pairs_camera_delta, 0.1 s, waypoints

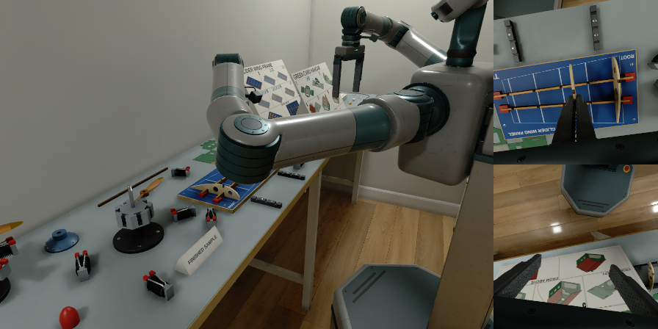R 384 -282 1228, 3 92 40, -75 28 -60, 128. L -38 -9 915, 3 91 41, -48 37 -79, 3. Base. Camera 433, -2 -92 -40

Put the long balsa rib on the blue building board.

R: position x=+0 y=+0 z=+1 rotation rx=+0.0 ry=+0.0 rz=+0.1 | L: position x=-16 y=+31 z=-13 rotation rx=-0.5 ry=-1.0 rz=+0.5 grip=-3 | base forward=+0 left=+0 turn_left=+0.0
